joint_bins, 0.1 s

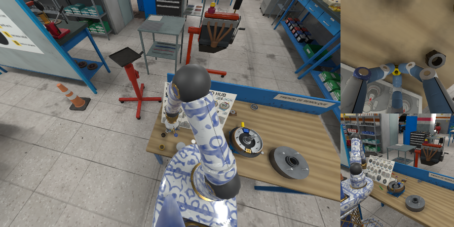R joints -46 38 -5 126 12 15 -59, 328 239 837, 0 0 -100, 0 100 0, 10, tips 0 -14 146, 10 5 146, -12 7 146. Torso joints 589. Base. Head 14 59. Camera 6 168 1598, 50 13 -85, 25 -97 0

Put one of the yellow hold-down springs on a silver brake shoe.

130 121 127 132 127 130 128 0 128 128 128 128 128 128 128 128 128 128 128 128 128 128 128
